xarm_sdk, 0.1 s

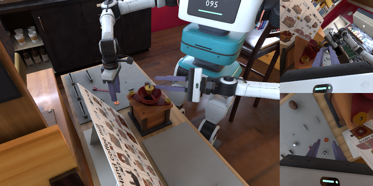R 489 -256 848, -1 0 -100, 88 47 0, 52. L 429 -52 983, 40 -91 -10, -42 -27 87, 25. Base. Camera 933 272 1455, -57 -48 -66, -62 78 -3
right.set_servo_cartesian([489.3, -256.1, 848.5, -179.9, -0.3, 117.8])
right.set_gripper_position(347)
left.set_servo_cartesian([429.0, -51.8, 982.6, 96.3, -29.5, 20.5])
left.set_gripper_position(163)
base.move(0.0, 0.0, 0.0)

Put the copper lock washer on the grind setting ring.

right.set_servo_cartesian([490.3, -258.8, 824.3, -180.1, -0.2, 118.4])
left.set_servo_cartesian([426.0, -58.3, 981.6, 94.4, -22.6, 23.7])
